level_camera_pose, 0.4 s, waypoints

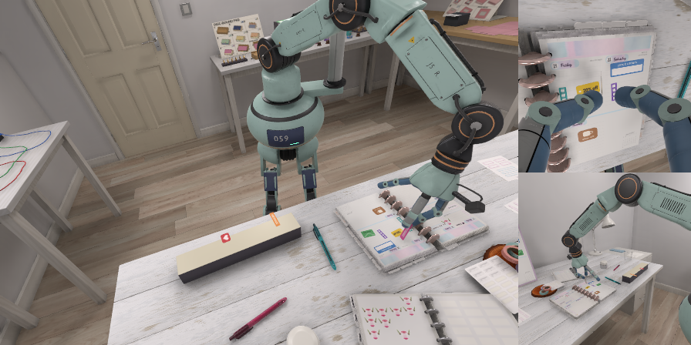R 294 514 408, -32 94 -10, -93 -29 24, 79, tips 0 -11 148, 16 10 148, -98 57 127. Base. Camera 1353, -9 62 78, 99 14 0
R574629352468594490407471524079t500500500i500500500m500500500 B500500500

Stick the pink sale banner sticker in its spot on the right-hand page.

R575629352467594490408471527079
